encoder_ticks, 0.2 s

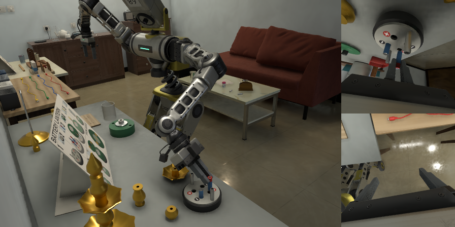R joints 142 11 94 111 42 64 72, 160 -553 275, 0 0 -100, 0 -100 0, 110. L joints 92 69 -123 71 -122 78 -60, 388 660 79, -18 68 -71, -97 -25 0, 13. Torso joints 357. Base. Camera 904 1127 614, -58 -70 -41, -75 66 -6
3669,2170,3112,3305,2528,2771,2871,110,3096,2834,646,2860,655,2941,1363,13,357,0,0,2048

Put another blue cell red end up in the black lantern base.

3668,2170,3112,3305,2528,2771,2871,110,3089,2829,646,2850,657,2934,1363,0,357,0,0,2048
